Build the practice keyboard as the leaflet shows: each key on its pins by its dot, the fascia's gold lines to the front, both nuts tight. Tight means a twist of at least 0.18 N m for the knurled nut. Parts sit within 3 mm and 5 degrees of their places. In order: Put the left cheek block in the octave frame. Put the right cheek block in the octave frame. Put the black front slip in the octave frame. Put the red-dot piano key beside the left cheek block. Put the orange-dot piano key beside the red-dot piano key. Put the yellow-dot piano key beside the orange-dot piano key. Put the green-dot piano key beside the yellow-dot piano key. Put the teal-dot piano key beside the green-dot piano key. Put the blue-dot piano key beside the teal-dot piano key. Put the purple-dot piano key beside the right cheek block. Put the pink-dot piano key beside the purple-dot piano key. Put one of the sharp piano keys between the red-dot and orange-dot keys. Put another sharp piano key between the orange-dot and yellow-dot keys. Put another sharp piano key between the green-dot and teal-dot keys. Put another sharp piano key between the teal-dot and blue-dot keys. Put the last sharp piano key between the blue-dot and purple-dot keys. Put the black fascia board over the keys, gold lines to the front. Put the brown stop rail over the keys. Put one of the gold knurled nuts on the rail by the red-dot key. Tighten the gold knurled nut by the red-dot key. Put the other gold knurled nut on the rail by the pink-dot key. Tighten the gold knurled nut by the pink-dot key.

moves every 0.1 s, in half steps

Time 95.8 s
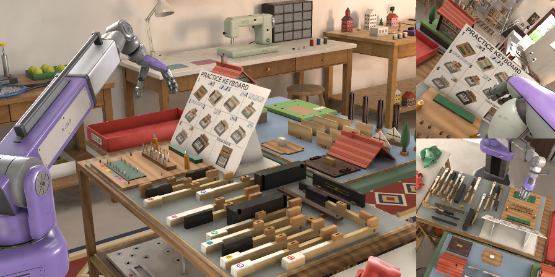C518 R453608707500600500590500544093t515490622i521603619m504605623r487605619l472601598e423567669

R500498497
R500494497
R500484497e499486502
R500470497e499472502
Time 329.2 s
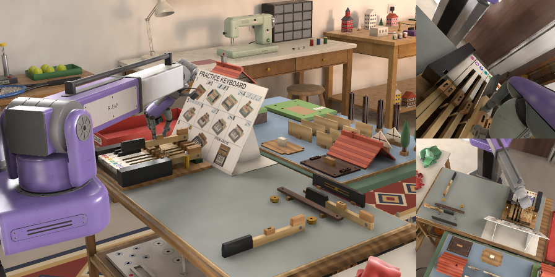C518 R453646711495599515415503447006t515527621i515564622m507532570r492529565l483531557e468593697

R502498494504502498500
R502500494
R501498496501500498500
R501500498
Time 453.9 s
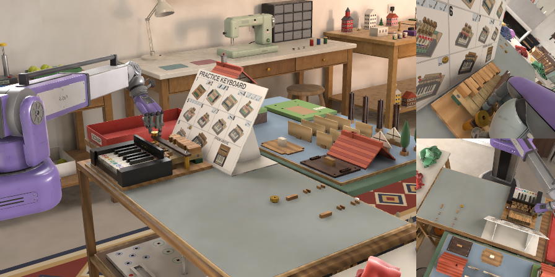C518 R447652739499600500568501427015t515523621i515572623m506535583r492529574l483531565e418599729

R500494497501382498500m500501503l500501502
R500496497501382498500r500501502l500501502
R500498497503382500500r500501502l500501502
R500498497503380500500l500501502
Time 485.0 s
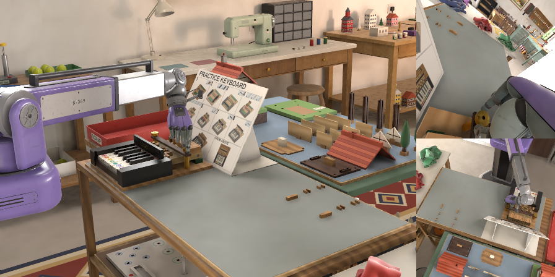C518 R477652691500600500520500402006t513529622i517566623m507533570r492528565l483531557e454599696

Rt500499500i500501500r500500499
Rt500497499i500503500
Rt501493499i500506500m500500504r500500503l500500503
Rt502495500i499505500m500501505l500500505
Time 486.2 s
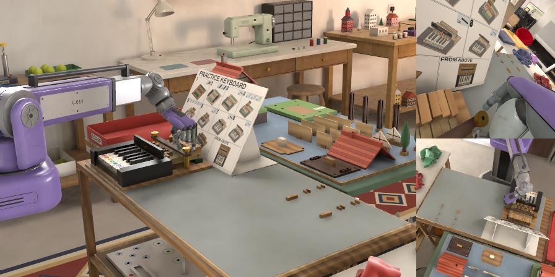C518 R476651691499600500595501468015t515523622i515572623m506535586r492531577l482531569e438598677

R500498497501388498500l500501502
R498496496504388498500m500501501
R498496496504390498500
R501496496503392500500
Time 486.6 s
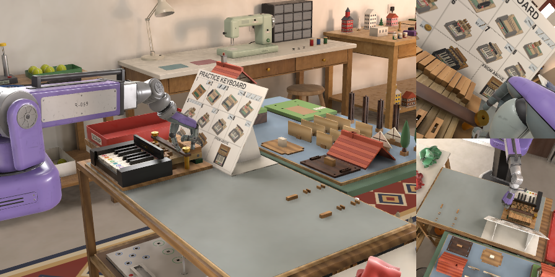C518 R476651691499600499588501548015t515523622i515572623m506536587r492532578l482532570e438597657

R503498497503394500500
R503498497503398500500
R503496497504396501500
R501496498504392501500
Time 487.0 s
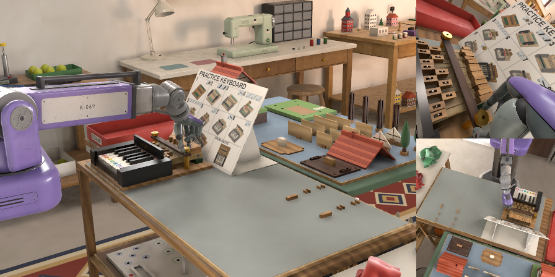C518 R476651691500600499530501596015t515523622i515572623m506536587r492532578l482532570e451597647

R503496500503388503500
R501498498503388503500
R501496498503386503500
R501496498500388503500
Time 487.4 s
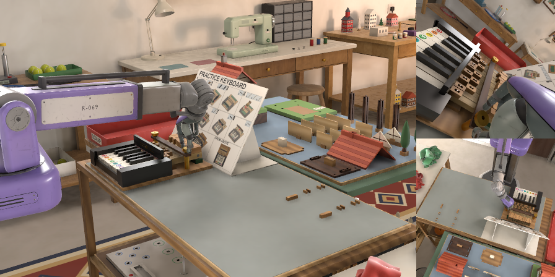C518 R476651691501600500450500587015t515523622i515572623m506536587r492532578l482532570e471598651

R501496498499386502500
R501498498499386502500
R501500498499388502500
R501502498499390502500i500501500
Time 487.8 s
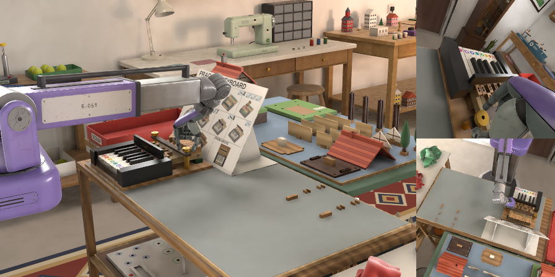C518 R476651691502600501402501521015t515523622i515572623m506536587r492532578l482532570e485598668

R501502498497420503500t501503500i500498500
R501500498497466503500t501504500i500497500
Rt500504500
Rt500503501i500497500
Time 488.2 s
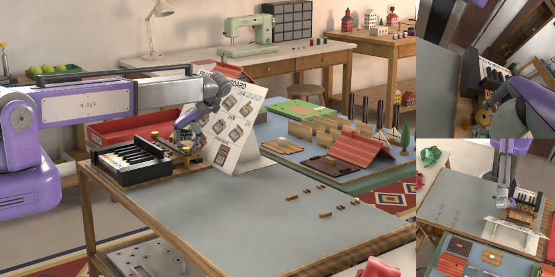C518 R477652691500600500400500496010t515527622i515569623m506536587r492532578l482532570e486599678

Rt500503501i500496500
Rt500504500
Rt500505500i499500500
Rt500503499i500497500
Rt501511496i502488498m500499497r500499497l501500498
Rt502519493i503479495m500498496r500499496l502499496
Rt502522491i504476493m500498496r500499496
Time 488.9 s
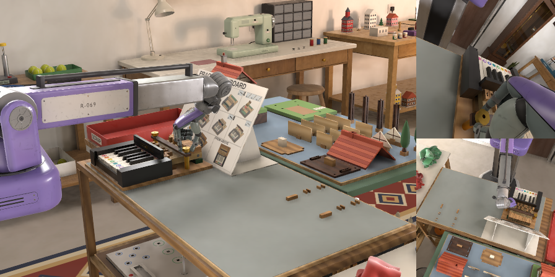C518 R477652691500600500400500496006t515530622i515567623m506536586r492531577l482532569e486599678

Rt502522491i504476493m500498496r500499496l502499496
R500496497500516500500m500498496r500499496l501499496
R500496497500538500500m500499496r500499496l501499496
R498498499501568498500t502518493i502481495m501499496r500499496l501499496
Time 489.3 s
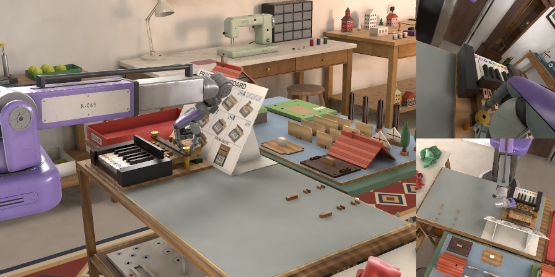C518 R477652691500600500400500505003t515531622i517566623m506533581r492530573l483530564e487599675

R498498499501594498500t502512496i500487497m501499496r500499496l501500497
R500496497502608501500t504515495i501485496m500499496r500499496l501500497
R500498497502612501500t505518494i501482496m500499496r500499496
R500498497501612498500t504520493i502480495m500499496r500499496l500501498
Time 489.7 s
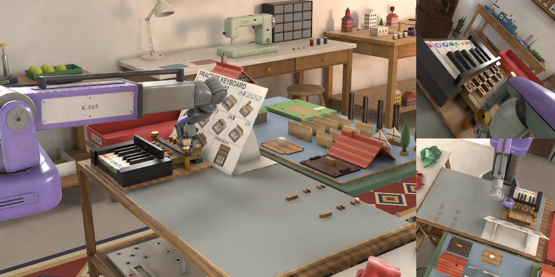C518 R477652691499600499433500575003t514530622i516565623m507532575r492529568l484530559e479599657

R498496496501612498500t505523491i503478494m500500496r500500496
R500498497501614498500
R500498497503612497500m500501498r499500497l500501499
R498498496501608496500m500500498r499500497
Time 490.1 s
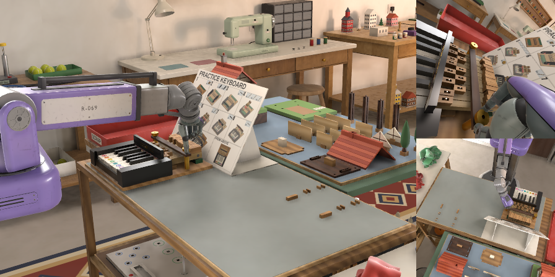C518 R477652691499600499510501599003t515530622i516564623m507532571r492529565l483531557e460599646

R497498497500606497500
R497498497501602498500
R498498499500602497500
R498498499500604497500
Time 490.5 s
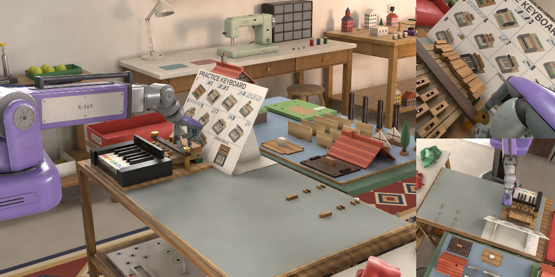C518 R476652691498600500570501572002t514531622i516564623m507532570r492528564l483531556e443598651

R498496499500608497500
R498498499500610497500
R500498500497612497500
R500496500496612499500t507524491
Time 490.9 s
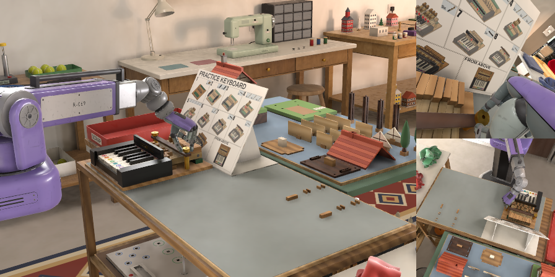C518 R476652691499600501600501490002t514530622i516564623m507532570r492528564l483531556e436599668

R500498500497614500500
R500498500497612500500
R500496500497612500500
R500496500497604500500
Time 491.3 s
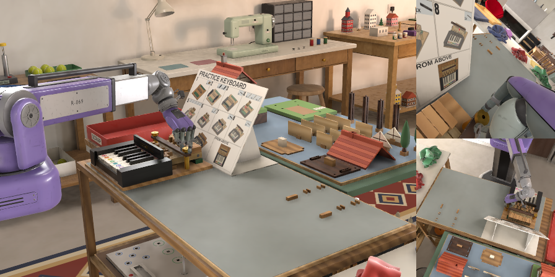C518 R476652691500600501560501420002t514530622i516564623m507532570r492528564l483531556e444599688

R500496500497584500500
R503496500499556502500
R503496500499528502500
hold
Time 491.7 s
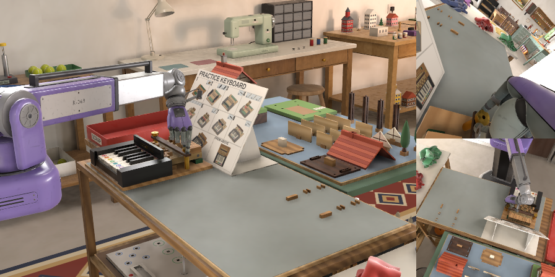C518 R476652691501600501521501402002t515531622i516564623m507532570r492528564l483531556e454599696

Rt507523490i502480494
hold
Rt505514495i502487497r500500499
Rt500502500i501497500r500500499
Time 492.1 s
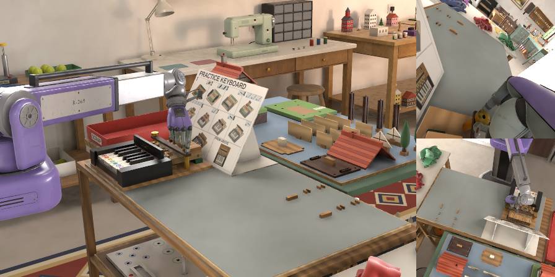C518 R476652691500600500520500402002t516531622i515565623m507532570r492528564l483531556e454599696

Rt499499500i501500500r499500500
Rt499499500r499500500
R500498497t499499500i501500500r500500499
Rt500499500i500501500r500500499
Rt500496499i500503500
Rt500493499i499507500m500500503r500501506l500499504
Rt500495500i499505500m500502511l500500509
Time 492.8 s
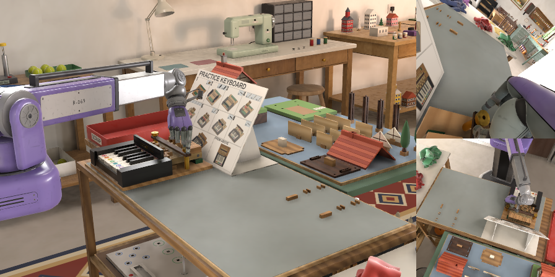C518 R477652691500600500520500402008t514527622i516568623m507532570r492528564l483531556e454599696

Rt500498500m500502508l500499508
Rm500501505r500500506l500501508
Ri500499500m499501506r500500505
R500496497500484500500l500502504
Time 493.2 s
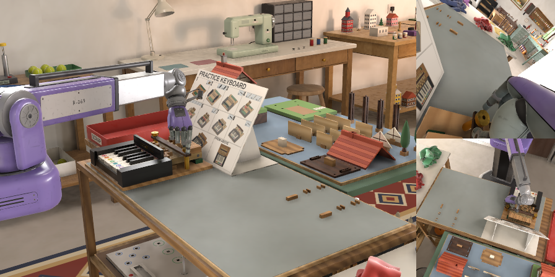C518 R476652691500600500520500402015t514523622i515572623m507534580r492529574l482531566e454599696

R500494497502442501500m500501505r500501502l500502504
R498492499502404501500m500501503r500501502l500501502
R498494496501390498500m500501502l500501502
R500496497501388498500m500501502r499501501
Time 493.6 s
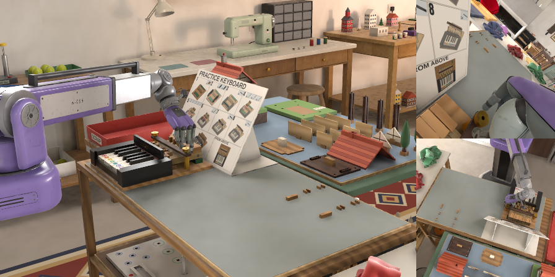C518 R477651691499600500564501423015t514523622i515571623m507535585r492530577l482532569e442598686

R498498499501388498500m500502502
R498498499501388498500
R498496496503388497500l501500501
R498496496504388498500
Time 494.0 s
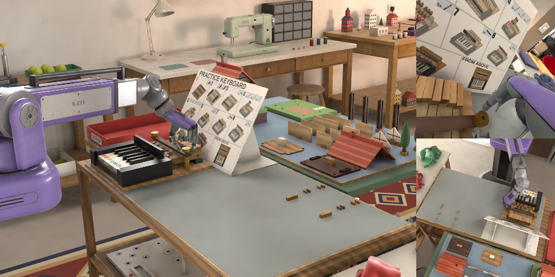C518 R476651691499600499600501505016t514523622i515571623m506537587r491531578l481533570e436598665

R500498497503390500500
R503498497503392500500
R503496497503396500500
R503496497504398501500
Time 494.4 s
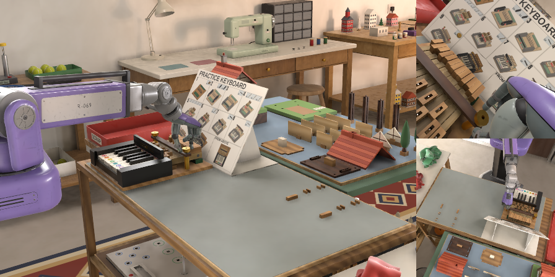C518 R476651691500600498573501568016t514523622i515571623m506537587r491531578l482532570e445597649

R503498497504394501500
R501498498504390501500
R501496498503388503500
R501496498502388501500
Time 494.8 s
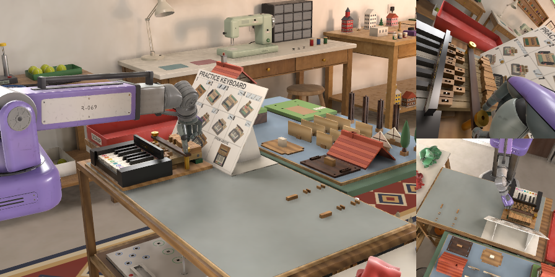C518 R476651691501600499493501600016t514523622i515571623m506537587r491531578l482532570e463598647

R501498498500386503500
R501498498500388503500
R501496498500388503500
R501496498500386503500
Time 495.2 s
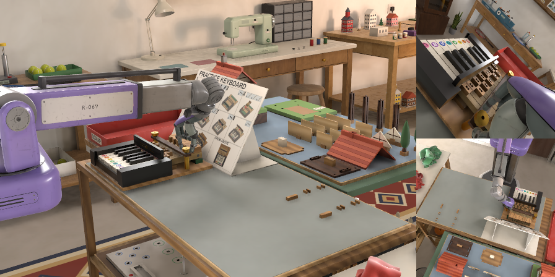C518 R476651691502600501422501563016t514523622i515571623m506537587r491531578l482532570e481598660

R501500498497386503500
R501504498497394503500t501501501i500497500
R500502500499432502500t501504500i500494499
Rt500505500i500494499
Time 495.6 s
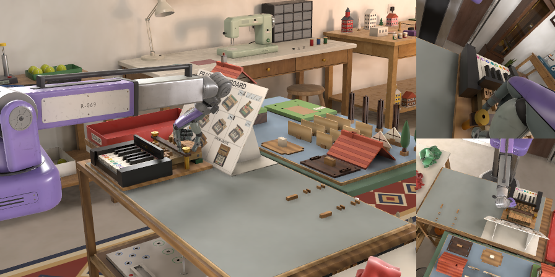C518 R477652691500600501400500497013t515524622i515568623m506537587r491531578l482532570e486599677

Rt500505500i500495500
Rt500504500i500504500
R500498497499500502500t500504500
Rt500504500
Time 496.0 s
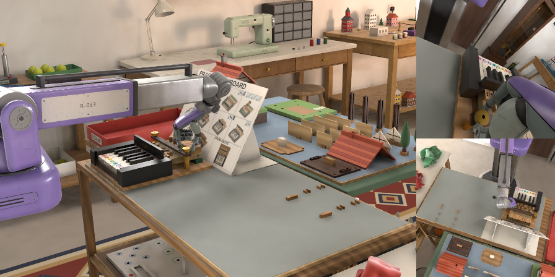C518 R476652691500600500400500496009t515529622i515569623m506537587r491531578l482532570e486599678

Rt500501500i500497500
Rt501509497i501487498m500499498r500500498l501500499
Rt502517494i503479496m500498496r501499496l501499496
Rt503522491i504477494m500498496l502499496
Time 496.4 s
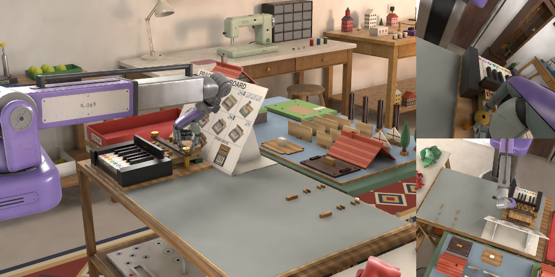C518 R476652691500600500400500496004t515531622i515565623m506536585r491531577l482532569e486599678

Rm500498496r500499496l502499496
R500498497500504500500t503523491i503477493m500498496r500499496l502500496
R500498497500522500500m500498496r500499496l501499496
R500498497500548500500m500499496r500499496l501499496
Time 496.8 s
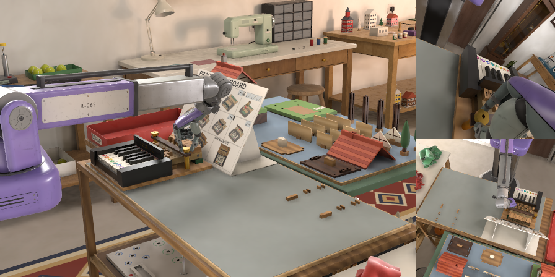C518 R476652691499600500400499502002t515531622i517564623m507533580r492530572l483531563e487599677

R500498497501578498500m500499496r500499496l501499496
R500498497501598498500m500499496r500499496
R498498496500610500500m500499496r500499496l500500498
R500498497502612501500m500499496r500499496l500500498
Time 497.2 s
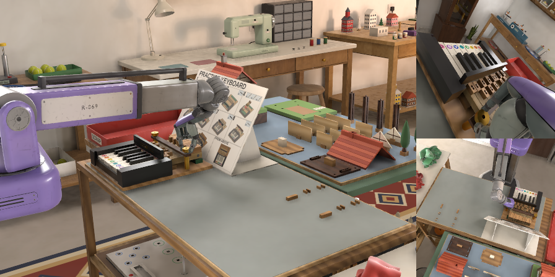C518 R476652691500600499423500564002t514531622i516564623m507532576r492529568l484530559e481599660

R500498497503614500500
R500498497501612498500m500500497r500500497l500501499
R500498497500610497500
R500498497501612496500
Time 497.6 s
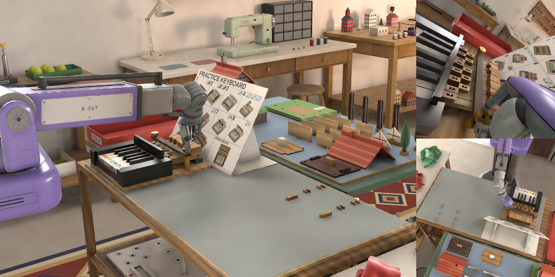C518 R477652691499600499495501600002t514531622i516564623m507532572r492528566l483531557e464599647

R500498497503608497500t505523490m500501498r500501497
R498498499501604498500
R498498499500602497500
R498498499500602497500
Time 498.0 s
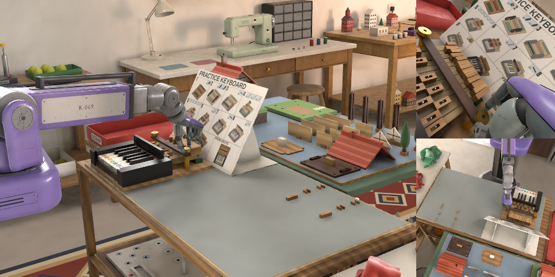C518 R476652691498600500567501574002t515531622i516564623m507533570r492529564l483531557e445598649

R498498499500604497500
R500498500500610497500
R500498500497614497500
R500498500497612497500
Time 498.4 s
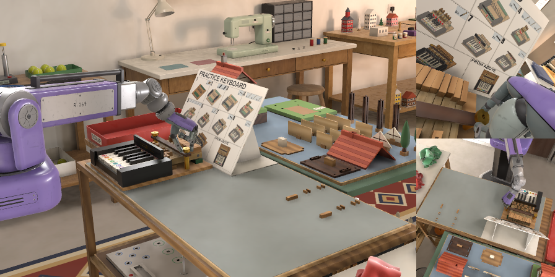C518 R476652691499600501600501504002t515531622i516564623m507533570r492529564l483531557e436599664

R502498501498612499500
R503498500497612500500
R501498498496612502500
R500498500496612502500
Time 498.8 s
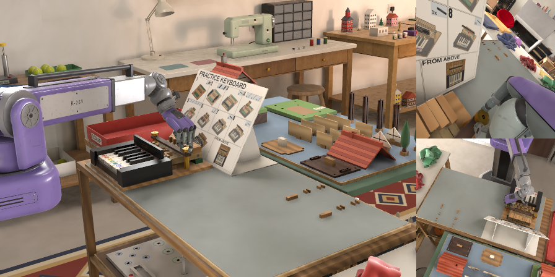C518 R476652691500600502570501429002t515531622i516564623m507533570r492529564l483531557e442599685

R503496500497596500500
R503496500497574500500
R501496498499548502500
hold
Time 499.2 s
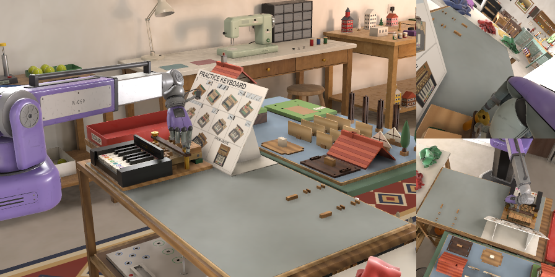C518 R476652691501600501522500402002t514531622i516564623m507533570r492529564l483531557e453599695

R501496498499506502500
hold
Rt506522492i503479494
Rt503511497i501490498r500500499
Rt500500499i499500500r500500499l499500500
Rt500499500r499500500l499500500
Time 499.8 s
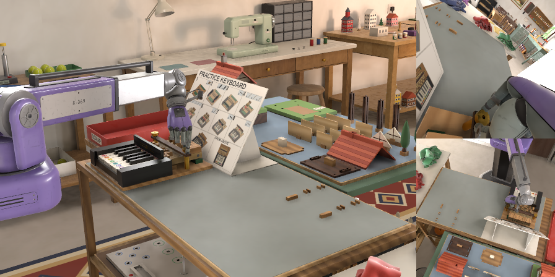C518 R476652691500600500519500402003t514531622i516565623m507533570r492529564l483531557e454599696

Ri500501500r499500500l501500500
Rt501500500r500500501l501500500
Rt501499499i501502500r501500500
Rt501495499i500505500m500500502r500500501l500500502
Rt501494500i500507500m500500506r499501507l500501505
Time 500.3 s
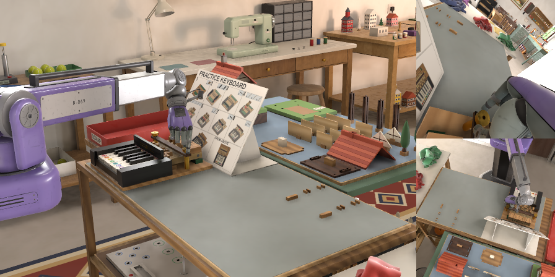C518 R477652691500600500519500402010t514526621i516569623m507533571r492529565l482531557e454599696

Rt500496501i499504500m500500509r499501506l500500506
Rt500498501m500502508l500501509
Rm500501504r500501503l500500505
Rm500501503r500501503l500500506
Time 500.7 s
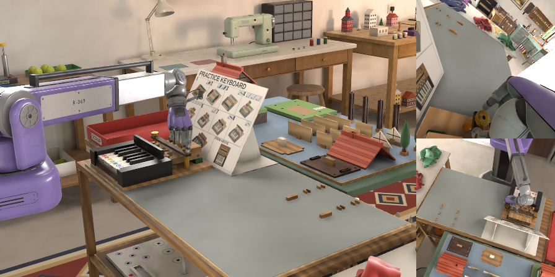C518 R477652691500600500519500402015t515523622i515572623m507534580r492530573l482531565e454599696

R500498497500470500500m500501503r500501503l500500505
R500494497502426501500r500501503
R497492497502398501500m500501503r500501503
R498494496501388498500m500501503l500501502
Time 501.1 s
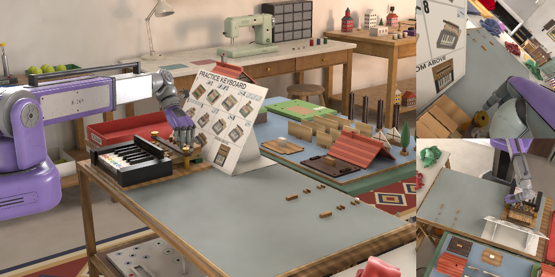C518 R477651691499600500568501427015t515523622i515572623m507535583r492532577l482531569e445598689

R500496497501386498500m500501503
R500496497501388498500m499501503
R500498497503388497500
R497498497504386498500
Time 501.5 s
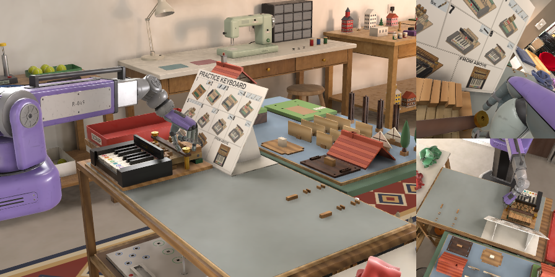C518 R476652691499600499600501501016t515523622i515572623m506536586r492532578l482532570e436598669

R498496496503388500500
R500496497503392500500
R503498497504394498500
R503498497504396498500
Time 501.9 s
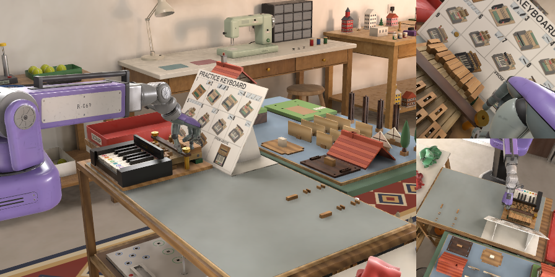C518 R476652691500600499569501572016t515523622i515572623m506536586r492532578l482532570e442598651

R503496497503396500500
R503496497503392503500
R503498497503390503500
R501498498503388503500
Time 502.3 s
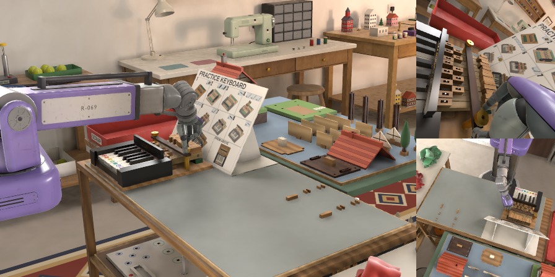C518 R476652691501600499498501600016t515523622i515572623m506536587r492532578l482532570e459598646

R501496498503386503500
R501496498503386503500
R501496498500386503500
R501498498499388502500
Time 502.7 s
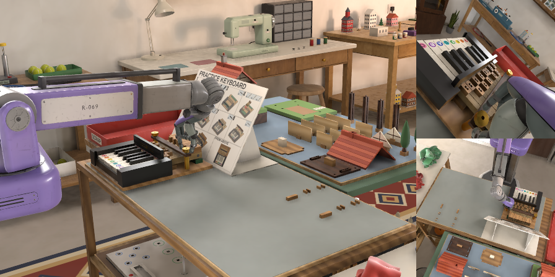C518 R476651691501600500424501565016t515523622i515572623m506536587r492532578l482532570e479598657

R501498498499388502500
R501502498499386502500
R501502498499404502500t501504500i500497500
R500500500497446503500t501506500i500495500
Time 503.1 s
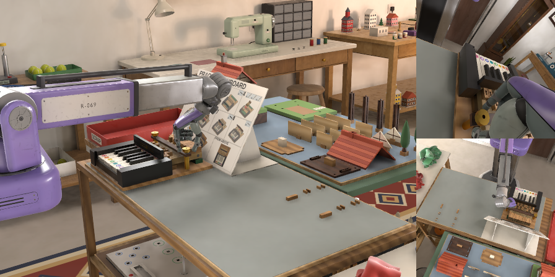C518 R477652691501600501400501498013t515525622i515570623m506536587r492532578l482532570e486599676

Rt500506500i500494500
Rt500505500i500494499
Rt500505500i500499500
Rt500502500
R500498497t501507498i501493499m500500499r500499499l501500500
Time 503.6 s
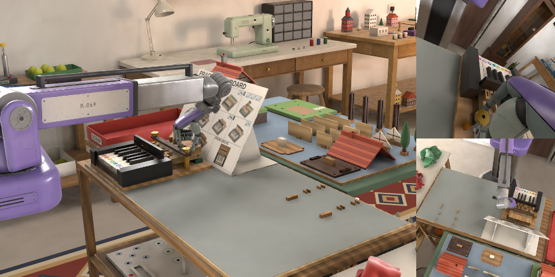C518 R477652691500600500400500496007t515530623i515568623m506536587r492532578l482532570e486599678

Rt501514494i502483496m501498496r500499496l501500497
Rt501513495i502484497l502499496
Rt501509497i501490498m501498496r500499496
R500498497500508500500m500498496r500499496l502500496
